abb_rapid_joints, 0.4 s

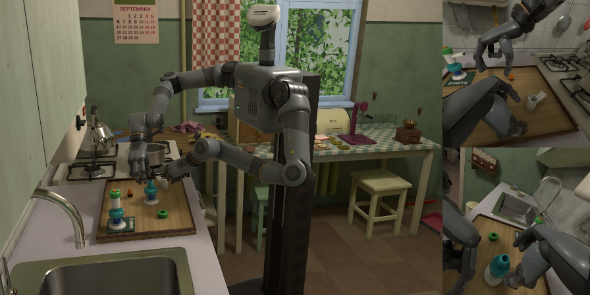R joints 66 52 -79 103 86 -34 3, 556 5 122, -12 16 -98, 50 86 7, 58, tips 17 9 124, 27 84 125, 6 84 125, -13 40 67. L joints 10 41 -53 127 16 -55 80, 428 -20 92, -14 -59 -80, -99 7 12, 26, tips 17 -17 124, 26 -75 125, 6 -44 75, -13 -40 67. Torso joints 808. Camera 864 1374 726, -39 -86 -33, -91 41 2
T_ROB_R: MoveAbsJ [65.8,51.8,-78.6,102.8,86.2,-34.1,3.0], vmax, fine, tool0;
T_ROB_R: g_MoveTo 57.9;
T_ROB_R: Set_thumb [16.9,9.4,123.8];
T_ROB_R: Set_index [26.9,83.8,125.0];
T_ROB_R: Set_middle [5.6,83.8,124.8];
T_ROB_R: Set_ring [-13.1,40.3,66.6];
T_ROB_L: MoveAbsJ [10.3,40.7,-52.8,127.4,16.3,-54.9,79.7], vmax, fine, tool0;
T_ROB_L: g_MoveTo 25.8;
T_ROB_L: Set_thumb [16.7,-17.3,123.7];
T_ROB_L: Set_index [26.1,-75.4,125.1];
T_ROB_L: Set_middle [5.6,-43.9,75.4];
T_ROB_L: Set_ring [-13.1,-40.1,67.2];
Set_torso [808.2];

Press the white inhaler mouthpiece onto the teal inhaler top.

T_ROB_R: MoveAbsJ [63.8,52.7,-77.4,99.7,82.4,-31.5,18.3], vmax, fine, tool0;
T_ROB_R: g_MoveTo 58.3;
T_ROB_R: Set_thumb [17.4,9.4,123.8];
T_ROB_R: Set_index [27.4,83.9,125.0];
T_ROB_R: Set_middle [5.6,84.4,124.8];
T_ROB_R: Set_ring [-13.1,40.3,66.7];
T_ROB_L: MoveAbsJ [12.2,30.2,-54.3,118.2,6.9,-58.0,86.2], vmax, fine, tool0;
T_ROB_L: Set_thumb [16.9,-17.4,124.1];
T_ROB_L: Set_index [25.8,-74.9,125.4];
T_ROB_L: Set_middle [5.6,-43.9,75.5];
T_ROB_L: Set_ring [-13.1,-40.1,67.3];
